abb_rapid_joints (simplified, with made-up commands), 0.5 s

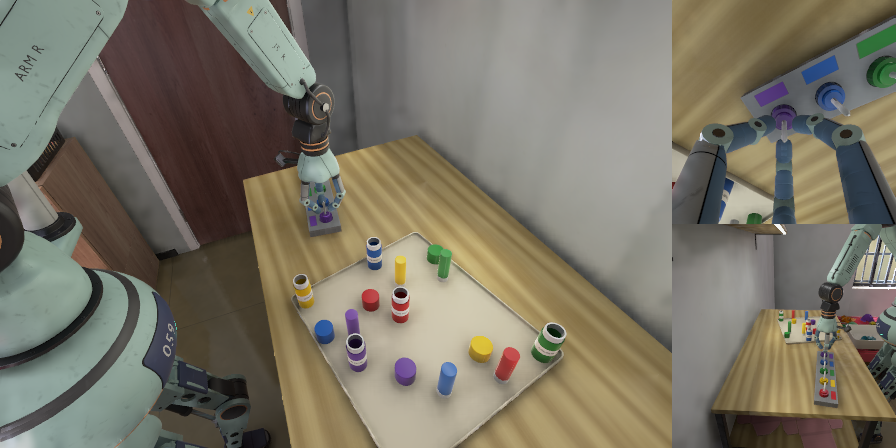R joints -26 43 102 -1 31 3, 440 233 64, -2 2 -100, 91 42 -1, 20, tips 0 -18 147, 16 9 147, -16 9 147. Torso joints 310. Base. Camera 328 -394 551, 16 74 -66, 95 -30 -11
MoveAbsJ [-26.3,42.8,102.0,-1.2,30.9,2.7], v10, fine, tool0;
g_MoveTo 20.2;
Set_thumb [0.0,-18.2,146.6];
Set_index [15.6,9.2,146.7];
Set_middle [-15.5,9.0,146.9];
Set_torso [309.7];
Set_base [0.0,0.0,0.0];

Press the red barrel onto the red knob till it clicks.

MoveAbsJ [-18.3,36.7,106.1,0.0,32.8,-6.3], v200, fine, tool0;
g_MoveTo 39.4;
Set_thumb [0.0,-29.2,146.6];
Set_index [25.6,15.2,146.8];
Set_middle [-25.4,14.9,147.0];
Set_base [-0.1,-0.2,0.0];
